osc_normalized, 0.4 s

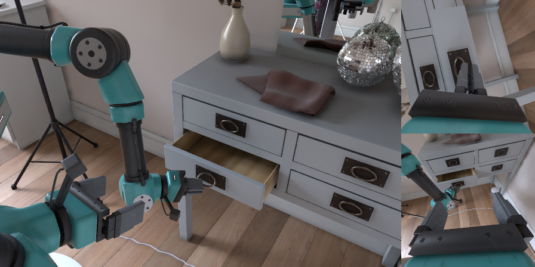R 464 -305 860, 77 55 -30, 60 -80 7, 94. L 669 -26 577, 97 6 -25, -26 27 -93, 7. Camera 515 -730 1290, 18 79 -58, 97 -22 0

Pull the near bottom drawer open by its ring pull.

[0.000, 0.000, 0.000, 0.000, 0.000, 0.000, -1.00, -0.327, -0.323, 0.003, 0.000, 0.000, 0.000, 1.00]
